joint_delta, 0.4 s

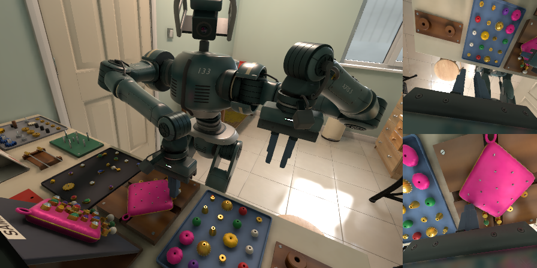R joints 96 -15 -104 68 -79 78 -102, 411 156 44, 0 0 -100, 4 -100 0, 0. L joints 96 83 -69 117 104 -113 41, 333 385 210, -1 -1 -100, 7 -100 1, 20. Torso joints 328. Base. Camera 740 411 451, -78 -43 -46, -51 86 7

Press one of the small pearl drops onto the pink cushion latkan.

R493498495496495494500500 L500500500499500500499500 B500500500
